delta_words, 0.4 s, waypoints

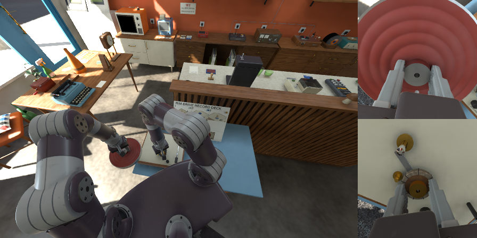R -116 825 303, 1 100 0, 85 0 53, 33. L -344 731 279, 0 100 0, 87 0 49, 38. Base. Camera 924, 0 81 58, 100 0 0

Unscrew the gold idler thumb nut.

R right 0 cw 56 L up 2 tipright 1 close 10 B500500500
